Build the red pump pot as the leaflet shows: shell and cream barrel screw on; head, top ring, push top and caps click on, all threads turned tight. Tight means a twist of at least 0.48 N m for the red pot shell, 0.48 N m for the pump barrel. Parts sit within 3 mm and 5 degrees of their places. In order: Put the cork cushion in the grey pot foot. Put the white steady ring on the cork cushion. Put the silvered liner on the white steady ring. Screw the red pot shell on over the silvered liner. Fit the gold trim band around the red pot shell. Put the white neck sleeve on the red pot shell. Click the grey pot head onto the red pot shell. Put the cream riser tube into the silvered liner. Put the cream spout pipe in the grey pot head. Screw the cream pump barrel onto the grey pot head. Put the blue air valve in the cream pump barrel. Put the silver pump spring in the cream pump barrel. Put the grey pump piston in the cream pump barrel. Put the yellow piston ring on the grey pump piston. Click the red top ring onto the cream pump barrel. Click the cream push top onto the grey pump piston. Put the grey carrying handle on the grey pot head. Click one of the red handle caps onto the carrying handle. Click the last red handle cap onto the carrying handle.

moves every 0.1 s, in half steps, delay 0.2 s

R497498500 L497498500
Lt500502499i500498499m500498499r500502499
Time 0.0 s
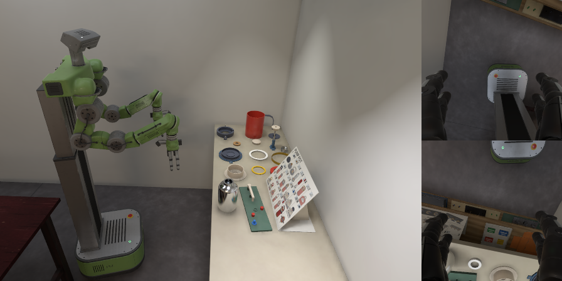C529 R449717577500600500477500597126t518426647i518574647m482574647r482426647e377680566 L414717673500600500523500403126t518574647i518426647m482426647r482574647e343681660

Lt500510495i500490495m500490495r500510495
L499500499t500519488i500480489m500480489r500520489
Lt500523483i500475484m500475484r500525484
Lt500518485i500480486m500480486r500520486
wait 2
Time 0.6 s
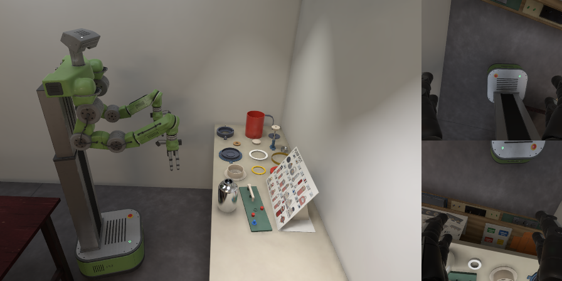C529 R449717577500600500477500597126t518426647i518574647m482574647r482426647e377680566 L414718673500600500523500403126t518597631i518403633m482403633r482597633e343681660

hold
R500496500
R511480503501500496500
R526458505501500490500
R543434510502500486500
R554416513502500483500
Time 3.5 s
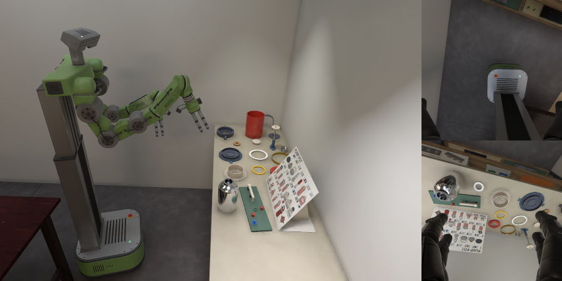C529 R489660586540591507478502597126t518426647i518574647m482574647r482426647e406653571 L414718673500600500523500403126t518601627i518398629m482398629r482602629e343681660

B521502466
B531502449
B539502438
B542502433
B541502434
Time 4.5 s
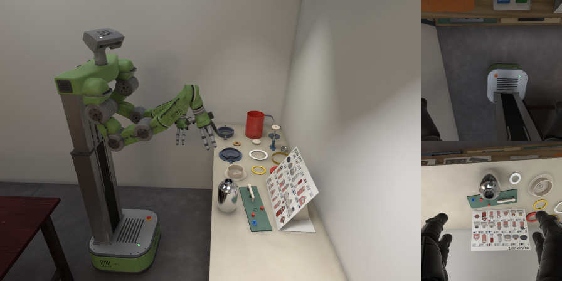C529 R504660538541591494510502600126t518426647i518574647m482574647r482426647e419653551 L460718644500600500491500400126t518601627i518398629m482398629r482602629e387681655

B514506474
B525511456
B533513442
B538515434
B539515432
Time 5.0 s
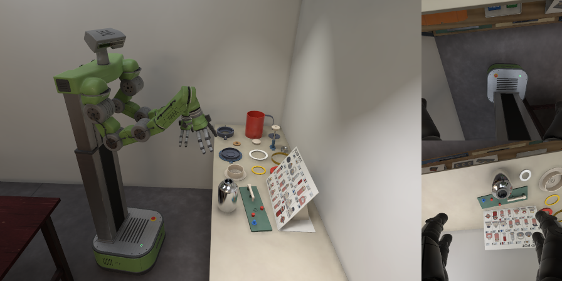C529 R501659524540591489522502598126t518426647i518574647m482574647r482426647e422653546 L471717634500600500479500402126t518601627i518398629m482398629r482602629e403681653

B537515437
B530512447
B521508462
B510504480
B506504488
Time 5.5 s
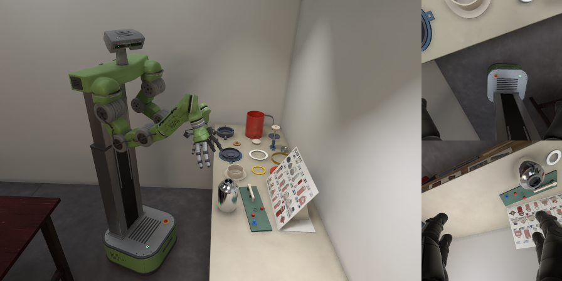C529 R501660498536591482541502591126t518426647i518574647m482574647r482426647e424653537 L493718613499600500459500409126t518601627i518398629m482398629r482602629e427681646

B510509480
B518517463
B526523447
B532527437
B534528433
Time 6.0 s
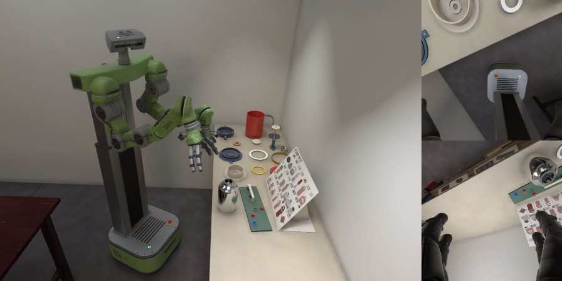C529 R494660488535591478551502586126t518426647i518574647m482574647r482426647e426653535 L499717603500600500450500414126t518601627i518398629m482398629r482602629e440681643

B533527436
B527523445
B519517460
B510509478
hold
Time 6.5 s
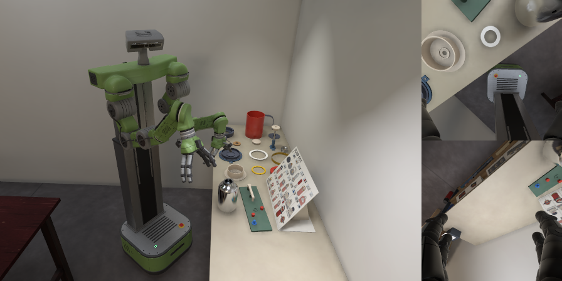C529 R488660471529591471567502574126t518426647i518574647m482574647r482426647e427653531 L516718582499600500433500426126t518601627i518398629m482398629r482602629e464681634

hold
hold
hold
hold
hold
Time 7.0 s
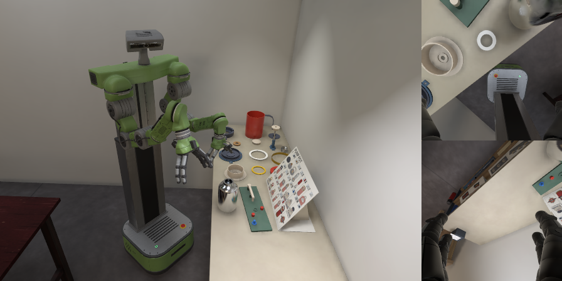C529 R485660470529591471568502573126t518426647i518574647m482574647r482426647e427653531 L515717581500600500432500427126t518601627i518398629m482398629r482602629e465681633

hold
L497498503
hold
hold
L516506515500496500500t500497503i500504502m500504502r500496502
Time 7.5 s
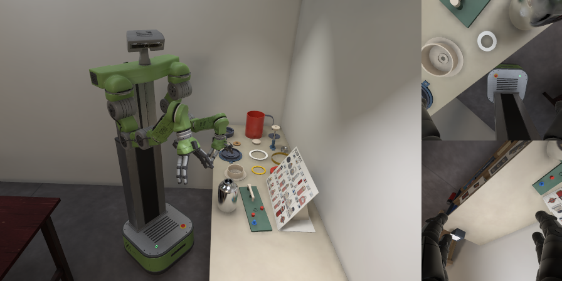C529 R486660470529591471568502573126t518426647i518574647m482574647r482426647e427653531 L516718581500600500432500427126t518601627i518398629m482398629r482602629e465681633

L538514533500492500500t500491508i500510506m500510506r500490506
L559522551500486500500t500488510i500513508m500513508r500487508
L574526565500484500500t500489509i500513509m500513509r500487509
L580530573500482500500t500488509i500512508m500512508r500488508
L581530577500480497500t500488508i500512508m500512508r500488508e530510503
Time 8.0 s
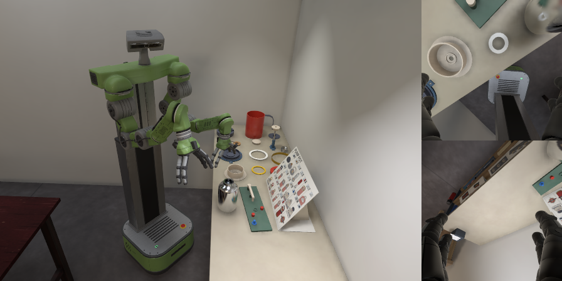C529 R486660470529591471568502573126t518426647i518574647m482574647r482426647e427653531 L527722590499600500439499421126t518590637i518410636m482410636r482590636e468684633

L577530581500480497500t500487508i500513508m500513508r500487508e528502508
L570530586500480497500t500489505i500512506m500512506r500488506e527502512
L562530592501482499500t500491502i500513503m500513503r500487503e526504513
L555528596501482499500t500493501i500512501m500512501r500488501e523502516
L551528601500482497500t500496500i500512500m500512500r500488500e522504518
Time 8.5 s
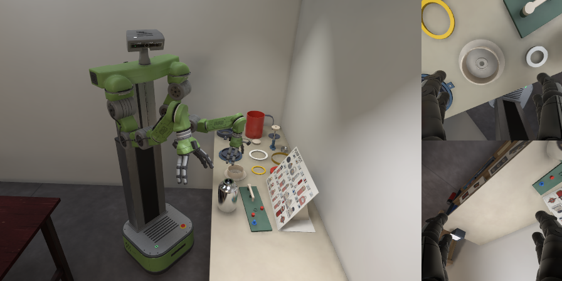C529 R486660470529591471568502573126t518426647i518574647m482574647r482426647e427653531 L546730611499600500453499412126t518572647i518428647m482428647r482572647e476685636

L545528604501482496500t500497500i500511500m500511500r500489500e522506521
L540528606503482497500t500496500i500511500m500511500r500489500
L537526607501482499500t500491500i500511500m500511500r500489500
L534528607501482499500t500489500i500511500m500511500r500489500
L531528607501484499500t500489500i500511500m500511500r500488500
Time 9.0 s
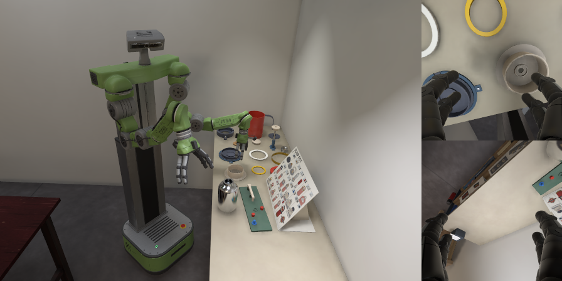C529 R486660470529591471568502573126t518426647i518574647m482574647r482426647e427653531 L558738638499600499468499405102t518564647i518446647m482446647r482554647e483686641

L525528610501484499500t500491500i500512500m500512500r500488500
L520526613503484497500t500491500i500505500m500505500r500495500
L511526613503482497500t500491500i500505500m500505500r500495500
L501524612501484499500t500490500
L493524612501484499500t500500499i500501500m500501500r500499500
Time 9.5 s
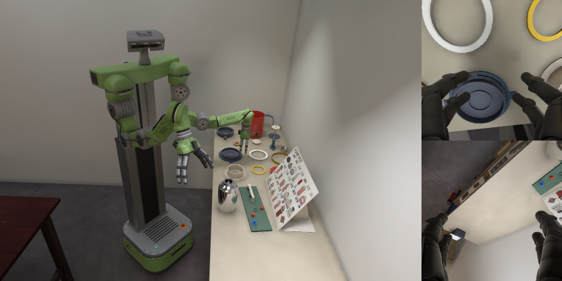C529 R486660470529591471568502573126t518426647i518574647m482574647r482426647e427653531 L565746666499600499483499401074t518548647i518458647m482458647r482542647e490687650

L487524612501484499500t500492499i500517497m500517497r500483497
L483524611501484499500t500498500i500501500m500501500r500499500
L480522611501484499500t500495500
L480522608503486500500
L481520601504488498500r500504500
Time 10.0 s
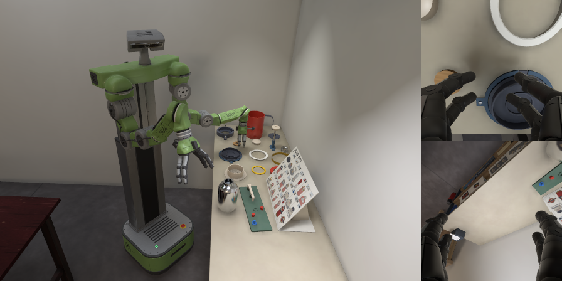C529 R486660470529591471568502573126t518426647i518574647m482574647r482426647e427653531 L563753695499600499497499400060t518541647i518464646m482464646r482535646e494687662

L484516581503490497500
L486510556501492499500
L492504528
hold
hold
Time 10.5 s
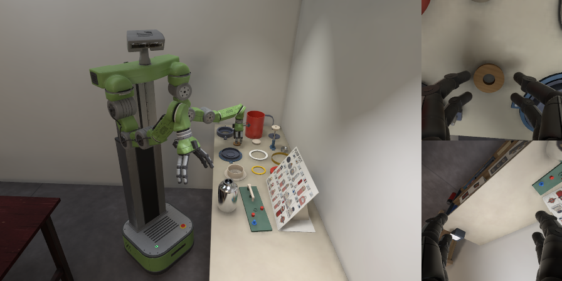C529 R486660470529591471568502573126t518426647i518574647m482574647r482426647e427653530 L560757714500600499505499400063t518540646i518461647m482461647r482539646e496686671

hold
hold
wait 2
L496496499
hold
hold
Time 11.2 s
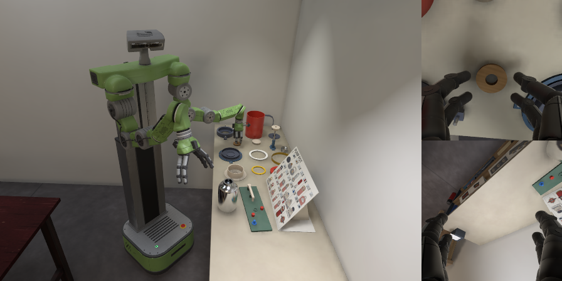C529 R486660470529591471568502573126t518426647i518574647m482574647r482426647e427653531 L560757714500600500505500400063t518540646i518461647m482461647r482539646e496686670

hold
L496516502500498500500
L496532502
L496538502
L499532501
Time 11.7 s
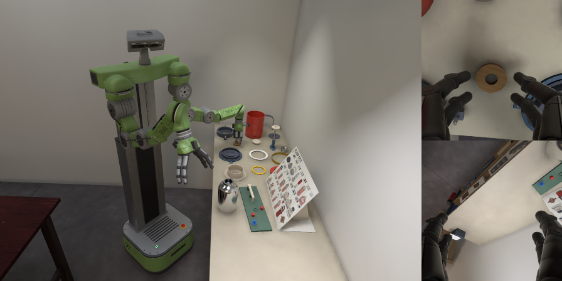C529 R486660470529591471568502573126t518426647i518574647m482574647r482426647e427653531 L559759714500600500506500400063t518540646i518461647m482461647r482539646e496687671

L497520500
hold
hold
Lt500497500i500503500m500503500r500497500
Lt500495500i500505500m500505500r500495500
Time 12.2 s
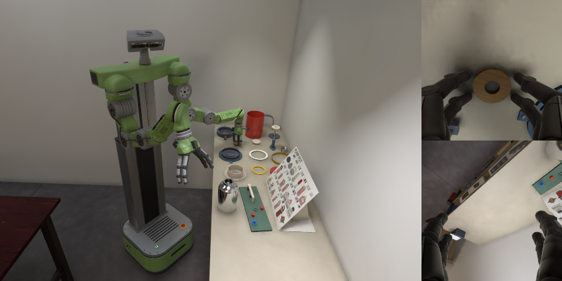C529 R486660470529591471568502573126t518426647i518574647m482574647r482426647e427653530 L559765714500600500506500400063t518540646i518461647m482461647r482539646e497688671

hold
Lt500495500i500505500m500505500r500495500
Lt500495500i500505500m500505500r500495500
Lt500495500i500505500m500505500r500495500
Lt500495500i500505500m500505500r500495500
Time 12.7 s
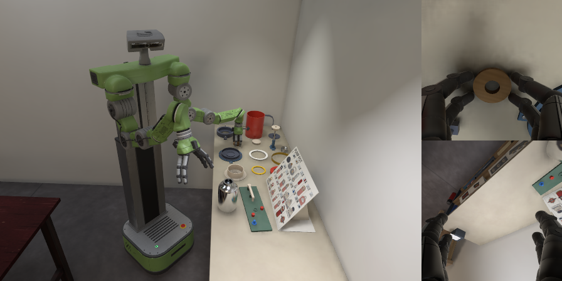C529 R486660470529591471568502573126t518426647i518574647m482574647r482426647e427653531 L559765714500600500506500400052t518534646i518466647m482466647r482534647e497689671

Lt500495500i500505500m500505500r500495500
Lt500498499i500504499m500504499r500497499
Lt500495499i500509498m500510498r500492498
Lt500492498i500514496m500515496r500487497
Lt500491498
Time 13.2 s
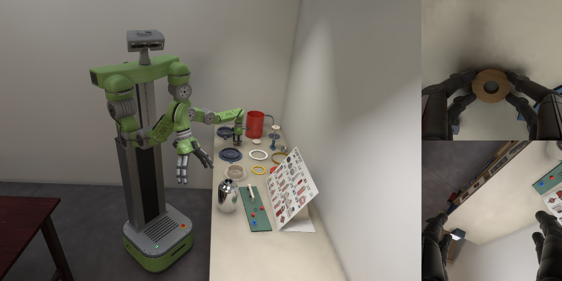C529 R486660470529591471568502573126t518426647i518574647m482574647r482426647e427653531 L559764714500600500506500400045t519530646i518469647m482468647r482530647e497689671

Lr500487497
hold
Lm500512497
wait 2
L499476499
L497454497
L494442483
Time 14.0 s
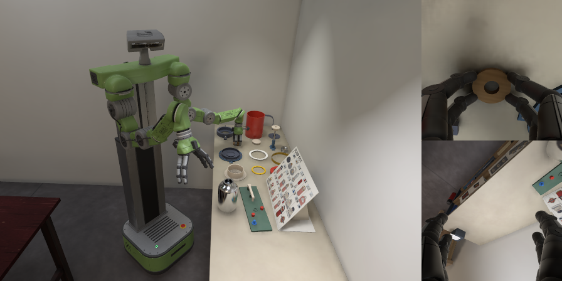C529 R486660470529591471568502573126t518426647i518574647m482574647r482426647e427653530 L559764714500600500506500400043t519530646i518471646m482470646r482530646e496688671

L486450462
L478470433
L471492406
L465506392
L462506389
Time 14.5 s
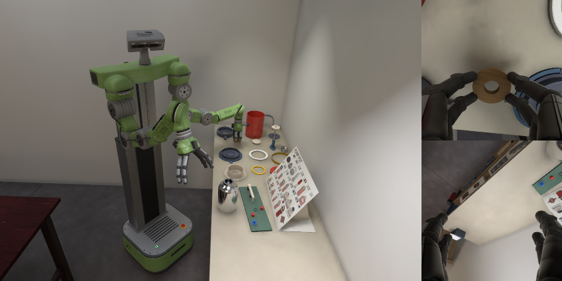C529 R486660470529591471568502573126t518426647i518574647m482574647r482426647e427653530 L556754704501600500506500400043t519530646i518471646m482470646r482530646e489690662

L456504395
L454502404
L458502425
L469502448
L482502475
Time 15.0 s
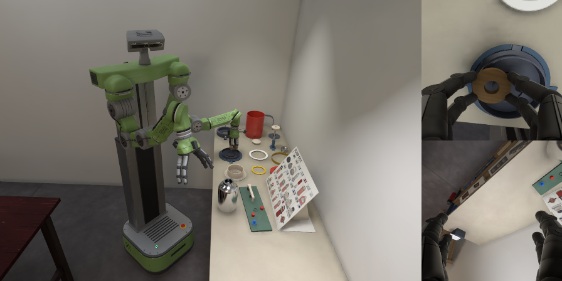C529 R486660470529591471568502573126t518426647i518574647m482574647r482426647e427653531 L546754678500600501506501400043t519530646i518471646m482470646r482530646e473694649

hold
L499500499
hold
L497500500497500500500
L496512499
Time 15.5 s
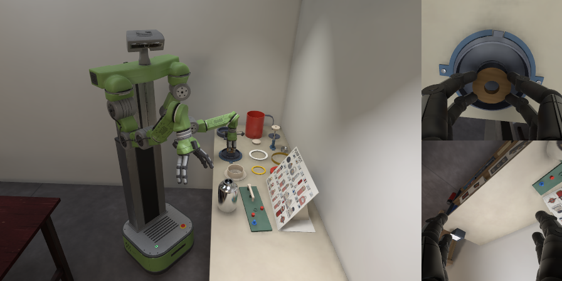C529 R486660470529591471568502573126t518426647i518574647m482574647r482426647e427653531 L543755673500600500506500400043t519530646i518471646m482470646r482530646e470694648

L496526499496500499500
L497530500
L499526501
L499516501
hold
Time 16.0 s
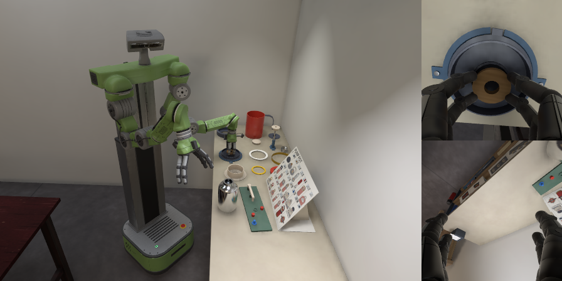C529 R486660470529591471568502573126t518426647i518574647m482574647r482426647e427653531 L543760673500600498506498400043t519530646i518471646m482470646r482530646e471696648

L497498500501500499500
Lt499491498i501511498m501512498r501487497
hold
Lt500493499i501508499m501509499r501490498
Lt500498499i500503499m500503499r500497499
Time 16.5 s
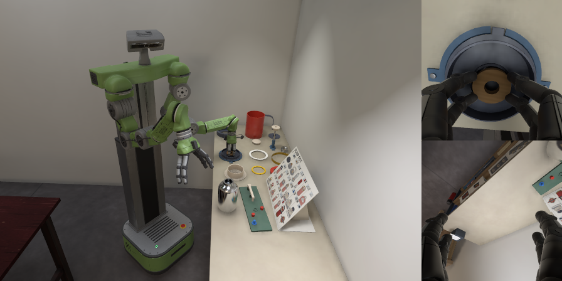C529 R486660470529591471568502573126t518426647i518574647m482574647r482426647e427653531 L543761673501600498506498400043t519530646i518471646m482470646r482529646e470697648

Lt500501500i500500499m500500499r500501500
Lt500502500i500499500m500499500r500502500
Lt500502500i500499500m500499500r500502500
Lt500502500i500498500m500498500r500502500
Lt500506500i500494500m500494500r500506500
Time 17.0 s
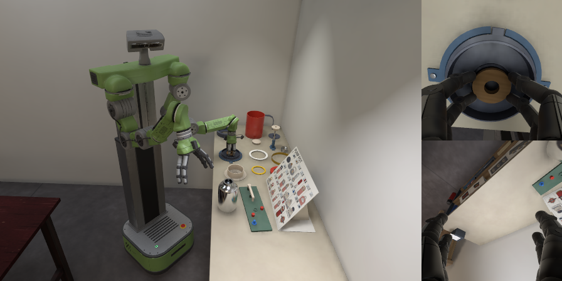C529 R486660470529591471568502573126t518426647i518574647m482574647r482426647e427653531 L543761673501600498506498400047t519532646i518468646m482468646r482532646e470697648

Lt500507500i500493500m500493500r500507500
hold
hold
hold
hold
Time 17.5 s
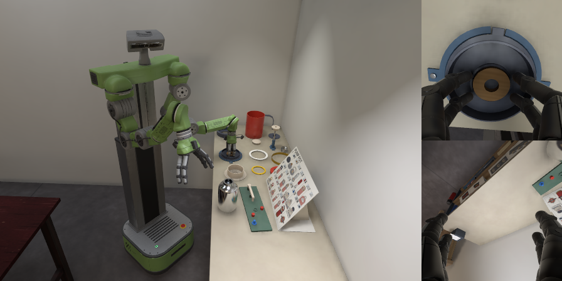C529 R486660470529591471568502573126t518426647i518574647m482574647r482426647e427653531 L543761673501600498506498400061t519539646i518462646m482462646r482539646e470697648

L499478501
L500456500t500503500i500497500m500497500r500503500
L510446501t500508500i500491500m500491500r500508500
L526452502t500513500i500486500m500486500r500514500
L557480504t500516500i500483500m500483500r500517500
L585510506t500518500i500481500m500481500r500519500
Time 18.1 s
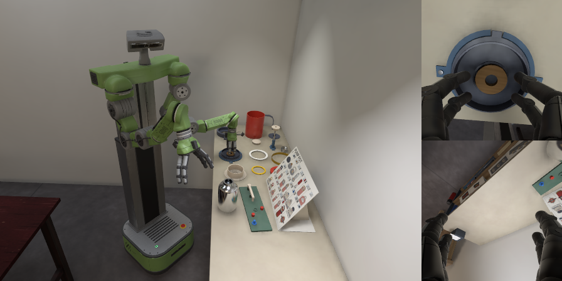C529 R486660470529591471568502573126t518426647i518574647m482574647r482426647e427653531 L545753673501600498506498400071t519544646i518457646m482457646r482543646e472694648

L603522504501500501500t500515500i500481500m500481500r500519500
L610518503t500518499i500481499m500481499r500519499
L610508500t500518496i500482496m500482496r500518496
L609502499t500514496i500487496m500487496r500513496
L605498494t500509496r500507496
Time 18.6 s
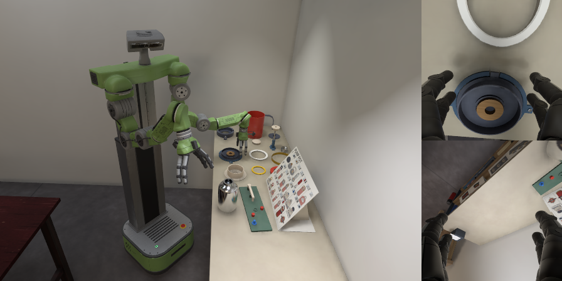C529 R486660470529591471568502573126t518426647i518574647m482574647r482426647e427653531 L569756674499600499506499400126t519571646i518428646m482428646r482572646e498689654

L599498492
L579498492t500501499i500499499m500499499r500501499
L554498496
L524498498
L507496498
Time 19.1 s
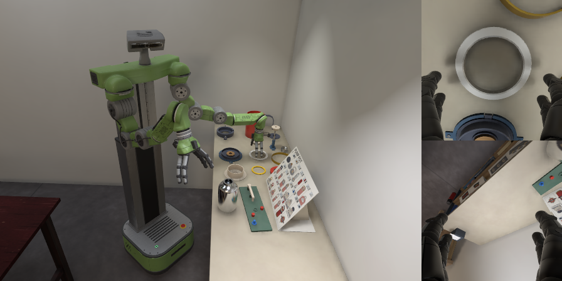C529 R486660470529591471568502573126t518426647i518574647m482574647r482426647e427653531 L593756672499600499506499400126t519582642i518419642m482419643r482581642e521677657

L497498500501502499500
L497498500
hold
L499500499
L496516499501498499500
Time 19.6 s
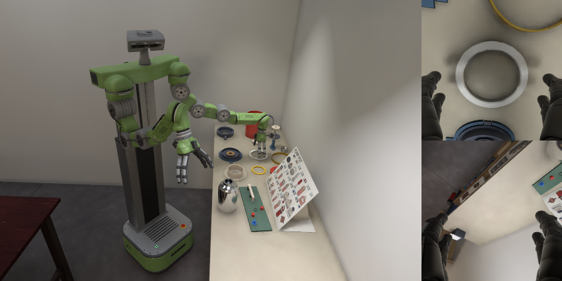C529 R486660470529591471568502573126t518426647i518574647m482574647r482426647e427653531 L595756672500600499505499400126t519582642i518418642m482418642r482582642e522676657

L493532499
L493540499
L497532500
L497520500
hold
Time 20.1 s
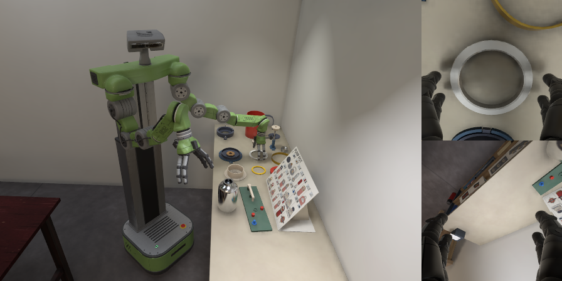C529 R486660470529591471568502573126t518426647i518574647m482574647r482426647e427653531 L595763672500600500506500400126t519582642i518418642m482418642r482582642e523677657

hold
Lt500497503i500502502m500503502r500498502
Lt500495504i500504503m500505503r500495503
Lt500494503i500505503
Lt500495502i500507503m500505503r500493503
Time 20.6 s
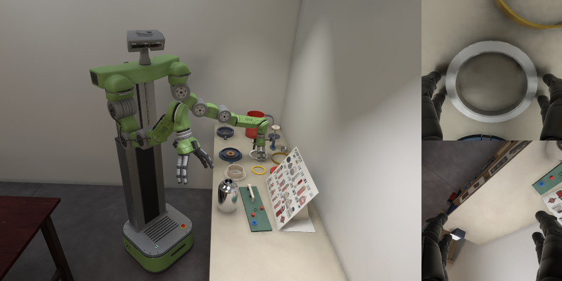C529 R486660470529591471568502573126t518426647i518574647m482574647r482426647e427653531 L595765672500600500506500400126t519581643i518419643m482419643r482581643e523677657

Li500507502m500505502r500494502
Lm500505502
Lt500499501i500502501m500505501
Lt500497501m500499500
Lt500498501i500507503m500505502r500493503
Lt500491503i500519505m500517505r500482505
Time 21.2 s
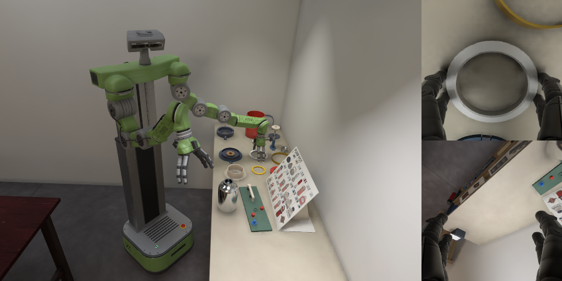C529 R486660470529591471568502573126t518426647i518574647m482574647r482426647e427653531 L595765672500600500506500400126t519574646i518426646m482425646r482575646e523677657

Lt500484504i500530506m500530506r500471506
Lt500481504i500533505m500532506r500467506
Li500531505r500467506
hold
Lt499482505r500467506
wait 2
L496478499
L494456500
L486444500
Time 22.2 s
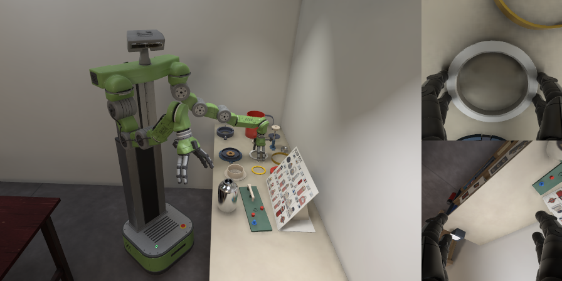C529 R486660470529591471568502573126t518426647i518574647m482574647r482426647e427653531 L595763672500600500506500400126t519573647i518429647m482429647r482573646e522678657

L468446502
L435464505
L407486505
L390500506
L390502506
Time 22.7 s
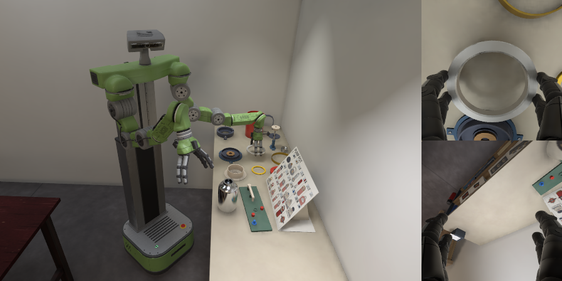C529 R486660470529591471568502573126t518426647i518574647m482574647r482426647e427653531 L583753673501600500506500400126t519573647i518429647m482429647r482573646e507685655

L387504506
L387504503
L391504499
L399502496
L419500495
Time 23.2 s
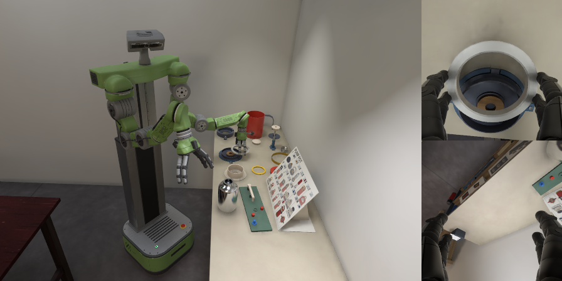C529 R486660470529591471568502573126t518426647i518574647m482574647r482426647e427653531 L555754673501600500506500400126t519573647i518429647m482429647r482573646e481693650

L445500497
L472502498
hold
hold
L499498501
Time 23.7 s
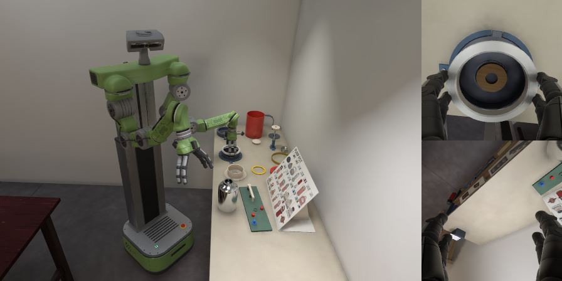C529 R486660470529591471568502573126t518426647i518574647m482574647r482426647e427653531 L543754673501600500506500400126t519573647i518429647m482429647r482573646e470694647

L497500503
L497512503
L499526504
L499528504
L499522501
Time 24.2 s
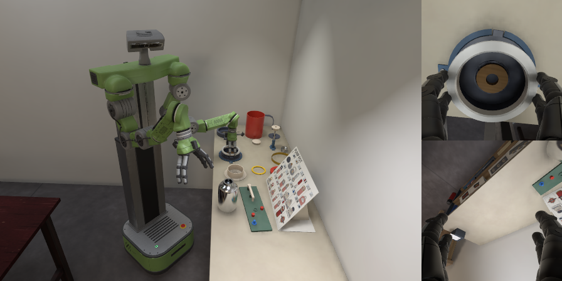C529 R486660470529591471568502573126t518426647i518574647m482574647r482426647e427653531 L543757673500600500506500400126t519573647i518429647m482429647r482573646e471695648

hold
L497502500
Li501529505r501466506
hold
L499498501
